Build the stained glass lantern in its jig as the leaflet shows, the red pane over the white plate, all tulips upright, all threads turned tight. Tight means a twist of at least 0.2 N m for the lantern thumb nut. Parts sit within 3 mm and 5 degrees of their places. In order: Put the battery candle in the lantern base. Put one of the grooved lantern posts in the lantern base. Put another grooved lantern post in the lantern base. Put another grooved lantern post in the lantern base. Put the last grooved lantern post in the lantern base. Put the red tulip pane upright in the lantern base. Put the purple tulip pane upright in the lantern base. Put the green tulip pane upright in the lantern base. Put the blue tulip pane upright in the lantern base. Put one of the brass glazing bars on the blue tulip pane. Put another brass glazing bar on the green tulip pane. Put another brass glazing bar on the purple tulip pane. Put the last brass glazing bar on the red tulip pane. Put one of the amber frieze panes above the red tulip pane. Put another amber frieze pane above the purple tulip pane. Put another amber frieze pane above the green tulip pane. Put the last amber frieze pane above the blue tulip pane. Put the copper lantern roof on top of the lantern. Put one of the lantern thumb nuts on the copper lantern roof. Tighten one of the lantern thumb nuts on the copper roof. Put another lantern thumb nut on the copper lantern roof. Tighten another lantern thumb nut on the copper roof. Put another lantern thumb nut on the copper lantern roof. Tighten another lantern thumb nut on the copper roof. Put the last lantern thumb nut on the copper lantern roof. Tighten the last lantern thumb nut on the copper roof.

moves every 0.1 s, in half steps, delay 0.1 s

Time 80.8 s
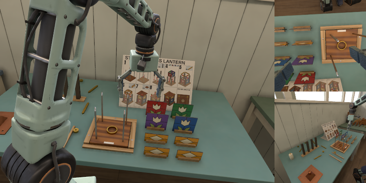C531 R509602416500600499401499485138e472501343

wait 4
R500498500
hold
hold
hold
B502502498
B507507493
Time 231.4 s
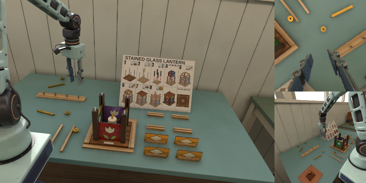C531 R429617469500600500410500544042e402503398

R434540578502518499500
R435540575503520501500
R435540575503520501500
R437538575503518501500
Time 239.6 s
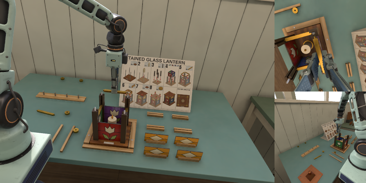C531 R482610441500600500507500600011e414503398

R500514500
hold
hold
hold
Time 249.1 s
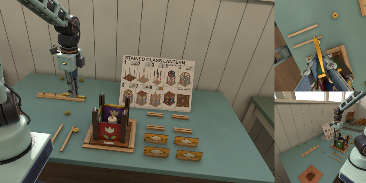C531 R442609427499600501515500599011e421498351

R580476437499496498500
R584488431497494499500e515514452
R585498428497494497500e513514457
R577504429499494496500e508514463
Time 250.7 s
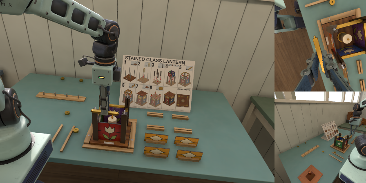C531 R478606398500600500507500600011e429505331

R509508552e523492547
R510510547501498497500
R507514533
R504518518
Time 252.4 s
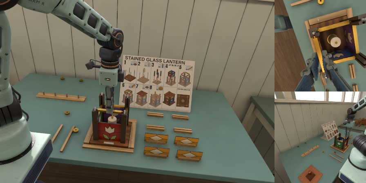C531 R480614410500600500506500600011e437503345

hold
R500500500
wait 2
R500508500
R500518500
R500532500501500502500
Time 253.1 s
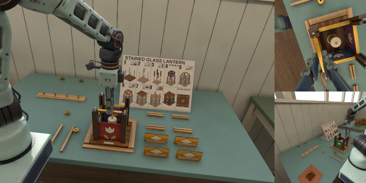C531 R480615410500600500506500600011e438504345

R500544500
R501546502500500500500
R500540500
R500530500
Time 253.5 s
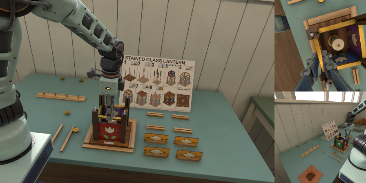C531 R481624410499600500506500600011e444506347

R500518500
R499510498
hold
R500502500
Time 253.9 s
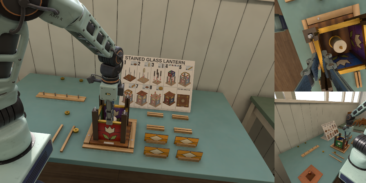C531 R481628410500600500506500600011e447507348

hold
hold
R500504500500500500517
hold
hold
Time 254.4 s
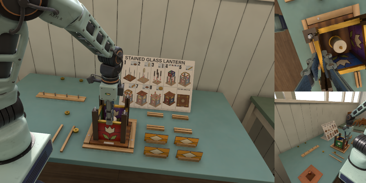C531 R481629410500600500506500600012e447507348

hold
hold
hold
R500490500
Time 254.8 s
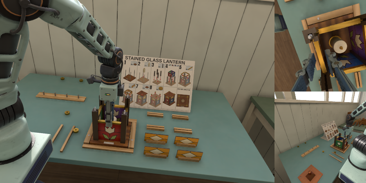C531 R481629410500600500506500600028e447507348

R500480500
R504462499
R511448496
R525434493
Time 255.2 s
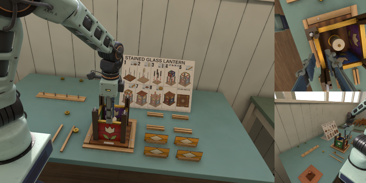C531 R481623410500600500506500600028e444506347

R539426491500500500514
R557430487
R573446483
R583474482e552526484
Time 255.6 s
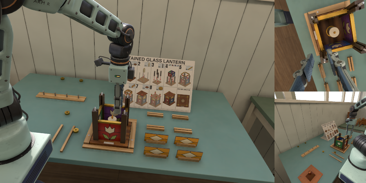C531 R491608408500600500506500600042e440504344

R585498481
R582528480
R576552482
R569572485
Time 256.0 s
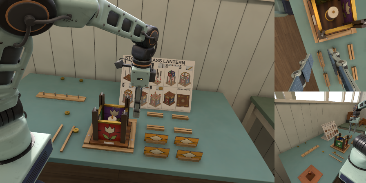C531 R509609404499600500506500600042e452511341

R567584485499502498500
R562588485
R559588486
R551576489
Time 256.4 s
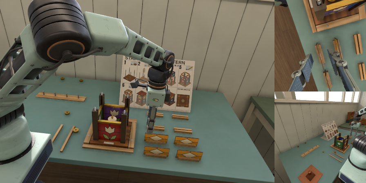C531 R523627401499600500507500600042e467523341

R544562491
R530542494
R517528494
R508512497
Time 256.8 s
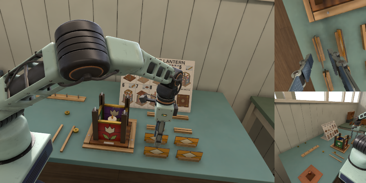C531 R532639399499600500507500600042e476533341

hold
hold
R499506498
R501514496
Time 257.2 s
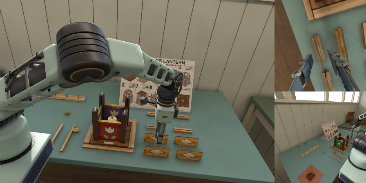C531 R532640399500600500507500600042e477533341

R500526494
R501534496
R499536498
R500534500
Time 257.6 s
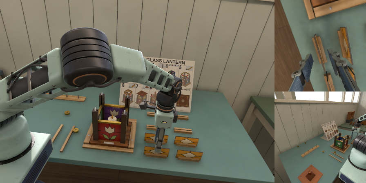C531 R532646397500600500507500600042e478536341

R500526500
R500518500
hold
hold
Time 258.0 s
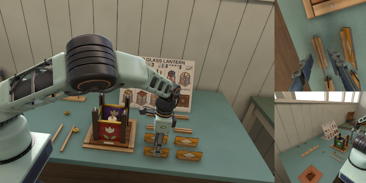C531 R532651397500600500507500600042e480538341

R500500500499500498460
R500500500500500500460
R500500500500500500460
hold
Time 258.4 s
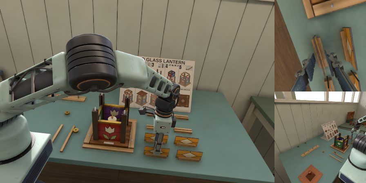C531 R532651397500600500507500600024e480538341

hold
hold
hold
hold
R500490500
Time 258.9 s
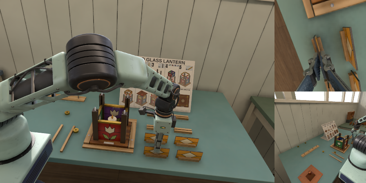C531 R532652397501600500507500600003e480538341

R500480500
R498462501
R496446501
R490426501
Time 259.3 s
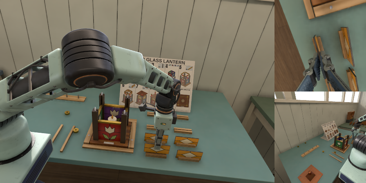C531 R532646397501600500507500600003e478536341

R481412500
R473404501
R466402501
R463402502
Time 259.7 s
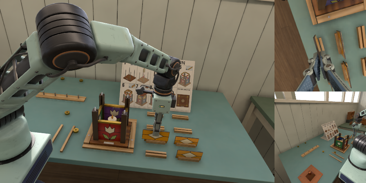C531 R527626398501600500507500600003e470526340

R460404501
R450412502
R439426502
R427448504
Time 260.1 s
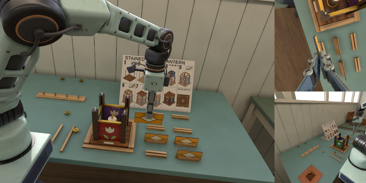C531 R517606398501600500507500600003e457515339

R413464505
R402480504501500502500
R398490504
R408496504
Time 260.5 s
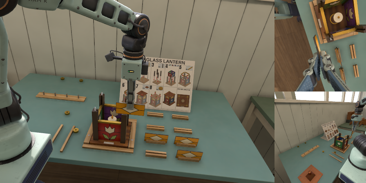C531 R497599399502600500507500600003e439505340

R425498505501498502500e447490489
R448500501e471500478
R466498499501500502500e487502481
R485498501
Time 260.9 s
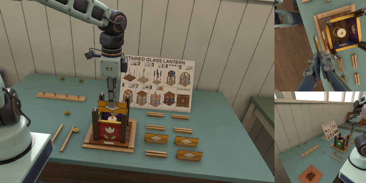C531 R483599399502600500506500600003e425501339

hold
hold
R499500511
R497502522
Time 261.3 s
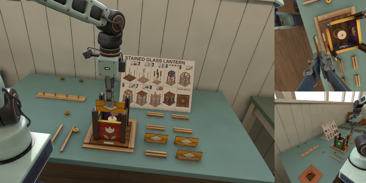C531 R482599400501600500506500600003e425501338

R494506538
R493508547
R493512541
R497518528500502500500
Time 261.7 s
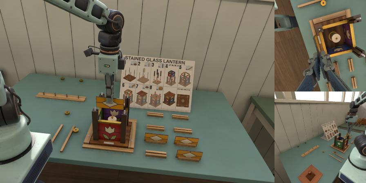C531 R480601408501600499506501600003e425500346

R498522513
R499524504500500500500
R500518500
R500512500
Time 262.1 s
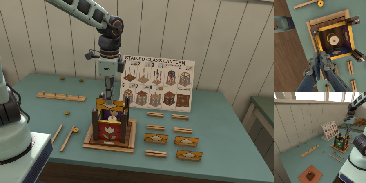C531 R480605411501600499507501600003e426499352

hold
hold
hold
R500500500
R500502500
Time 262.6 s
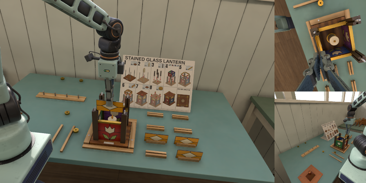C531 R480606411501600499507501600003e426499352

R502504499
R502506499
R500506500
hold
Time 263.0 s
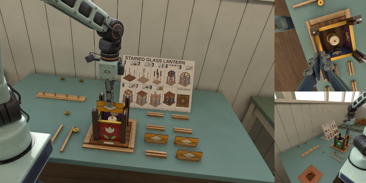C531 R480607410501600499507501600003e427499352

R500502500
hold
hold
hold
R500510500
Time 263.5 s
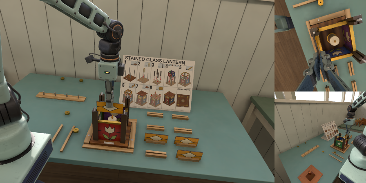C531 R480608411501600499507501600003e427499352

R500522500
R500538500
R500546500
R500542500
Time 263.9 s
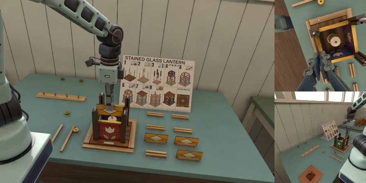C531 R480613410501600499507501600003e430500352

R498530501
R500516500
R500508500
hold
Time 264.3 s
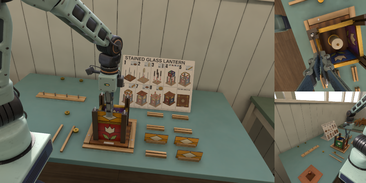C531 R480620410501600499507501600003e435501352

hold
R500504500500498500516
hold
hold
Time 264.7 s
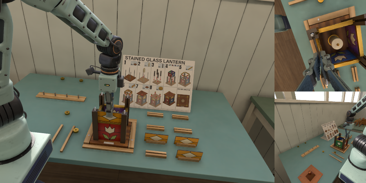C531 R480620410500600499506501600007e436502352

hold
hold
hold
R500490500
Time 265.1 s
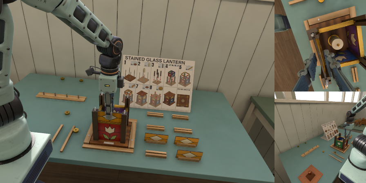C531 R480620410501600499506501600022e436502352

R500478500
R500462500
R504450501
R518444502
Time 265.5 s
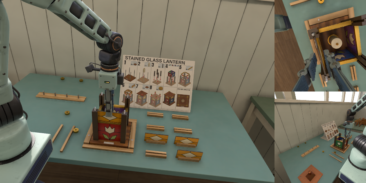C531 R480616411501600499506500600022e432500352

R533446503500500500520
R556460508
R575478510
R591500513
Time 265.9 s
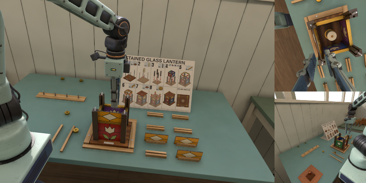C531 R487604412501600500506500600031e433500352

R594520514
R587540514500502500500
R582558512
R575574510
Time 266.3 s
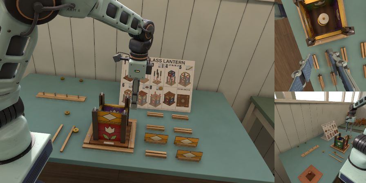C531 R507607415500600499507501600042e454510351

R567582509
R563586510
R561586511
R556578508
